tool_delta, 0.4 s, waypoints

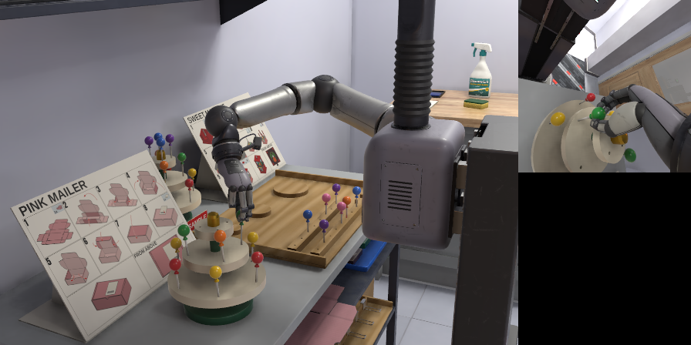R -54 471 1121, -5 100 -1, 36 1 -93, 18, tips 12 25 104, 20 56 105, 5 54 105, -8 36 47. Base. Camera 676, -1 32 95, 100 3 0

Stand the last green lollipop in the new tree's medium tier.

R500500510500501500485t502519493i499491498m499491497r500499501 B500500500
